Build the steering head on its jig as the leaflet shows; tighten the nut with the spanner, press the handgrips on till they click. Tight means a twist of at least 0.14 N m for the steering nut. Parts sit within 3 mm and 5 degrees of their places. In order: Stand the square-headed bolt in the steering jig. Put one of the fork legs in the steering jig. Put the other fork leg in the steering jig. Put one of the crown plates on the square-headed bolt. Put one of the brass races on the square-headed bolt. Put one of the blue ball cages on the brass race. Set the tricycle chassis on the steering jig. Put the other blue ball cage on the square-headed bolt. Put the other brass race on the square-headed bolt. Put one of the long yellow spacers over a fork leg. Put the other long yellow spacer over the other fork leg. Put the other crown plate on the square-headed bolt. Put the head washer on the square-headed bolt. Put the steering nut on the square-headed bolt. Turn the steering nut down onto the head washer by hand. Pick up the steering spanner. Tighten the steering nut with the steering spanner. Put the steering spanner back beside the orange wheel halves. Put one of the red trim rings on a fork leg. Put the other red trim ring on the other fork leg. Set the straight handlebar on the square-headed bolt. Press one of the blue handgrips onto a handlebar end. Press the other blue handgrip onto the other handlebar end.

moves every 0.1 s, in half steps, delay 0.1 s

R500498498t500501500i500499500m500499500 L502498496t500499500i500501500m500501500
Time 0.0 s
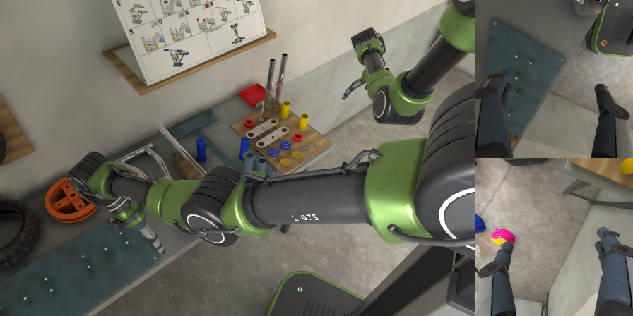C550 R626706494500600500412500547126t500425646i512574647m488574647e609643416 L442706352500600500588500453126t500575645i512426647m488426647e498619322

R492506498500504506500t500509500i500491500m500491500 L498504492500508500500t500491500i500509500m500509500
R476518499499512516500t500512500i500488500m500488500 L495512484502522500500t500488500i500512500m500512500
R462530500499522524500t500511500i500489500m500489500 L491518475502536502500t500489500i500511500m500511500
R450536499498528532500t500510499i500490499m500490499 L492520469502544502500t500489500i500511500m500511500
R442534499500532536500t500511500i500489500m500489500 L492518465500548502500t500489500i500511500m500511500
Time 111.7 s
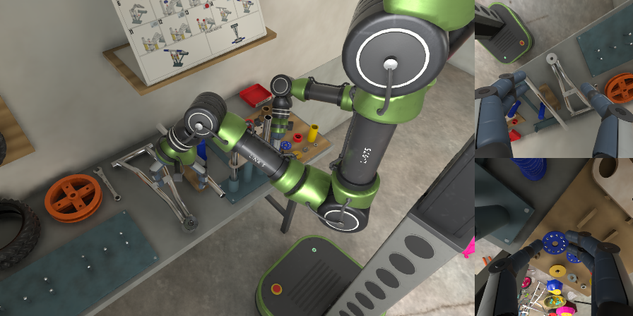C550 R542730454500600500510500600033t500475645i512525646m488526647e618650435 L471674374501600500400501493084t500551645i512450647m488450647e562651347

hold
hold
R512478493502500502500
R523456483502502506500
R538426468502502508500
R545404454501502510500
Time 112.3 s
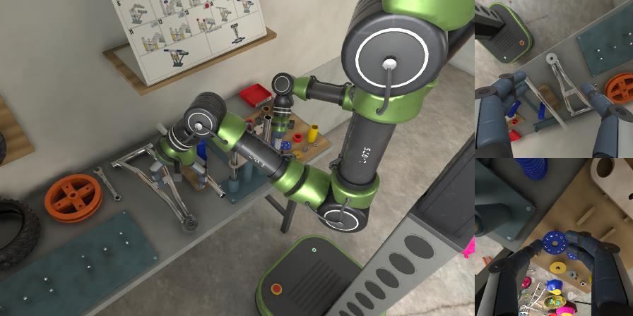C550 R543727454499600501510499600033t500475645i512525646m488526647e620651433 L470674374501600500400501493084t500551645i512450647m488450647e562651347

R541390442501500510500
R534384434499500510500
R520384425497498510500
R507386418497496510500
R489390413496496508500
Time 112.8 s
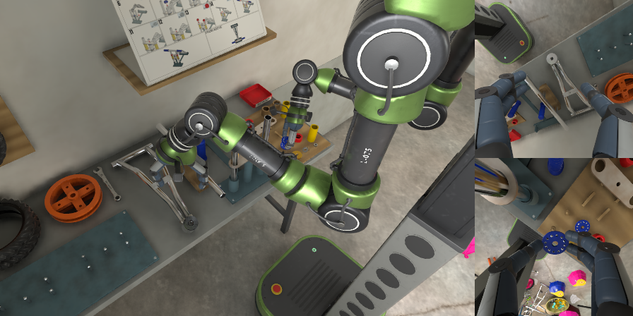C550 R550706443492600502510499599033t500475645i512525646m488526647e635652426 L471674374501600500400501493084t500551645i512450647m488450647e562651347

R475394410496494506500
R461402410494494506500
R447408411494492504500
R429416416494492502500
R414424425494490500500
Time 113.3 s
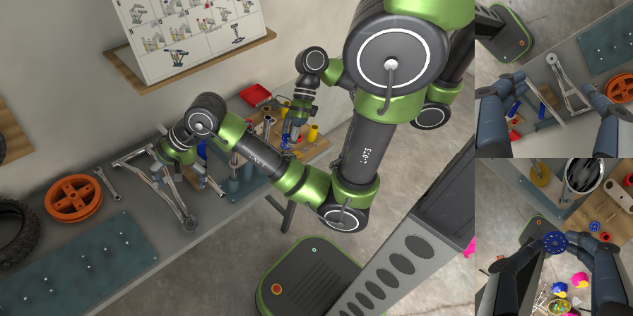C550 R544685425487599499507502600033t500475645i512525646m488526647e634652427 L471674374501600500400501493084t500551645i512450647m488450647e562651347

R397440446496488494500
R387456473501486490500
R395478516505486484500
R415498549507488482500
R447516555507492484500
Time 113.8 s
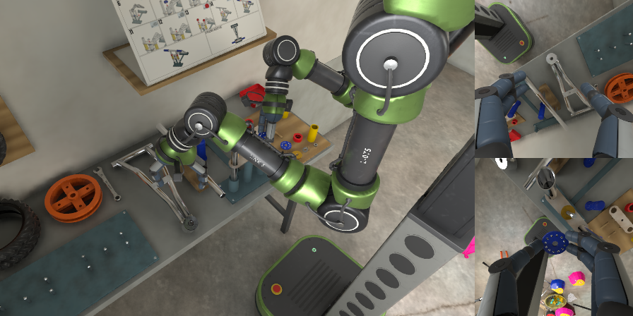C550 R523674416492600497498503600033t500475645i512525646m488526647e608648429 L470674374501600500400501493084t500551645i512450647m488450647e562651347

R474524543
R491520524
R499510510m500492498
hold
hold
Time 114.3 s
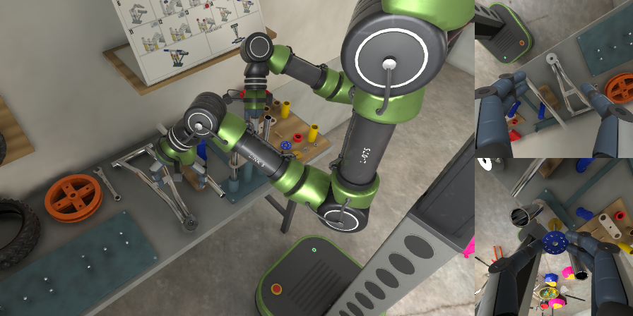C550 R516677424500600500495500600033t500475645i512525646m488526647e598645431 L471674374501600500400501493084t500551645i512450647m488450647e563651347

hold
R504504500
R504508500
R506508500
R504506500
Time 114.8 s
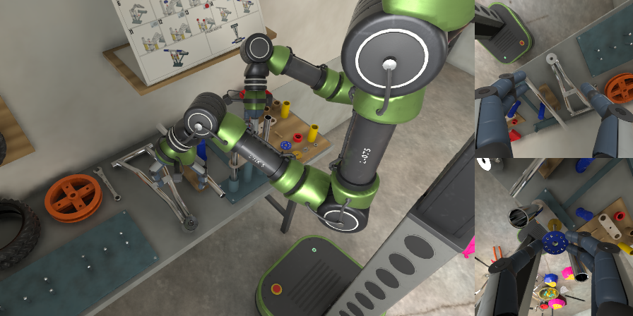C550 R516678424499600500495500600033t500475645i512525646m488526647e598645431 L470674374501600500400501493084t500551645i512450647m488450647e562651347

R504508500
R502516500
R502528500
R502542500
R504558500
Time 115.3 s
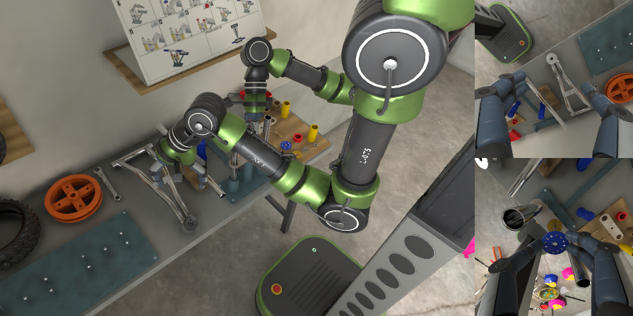C550 R516681424499600500495500600033t500475645i512525646m488526647e599645431 L471674374501600500400501493084t500551645i512450647m488450647e562651347

R504570500
R504576500
R504574500
R504560500
R504542500t500505499i500495499m500494498
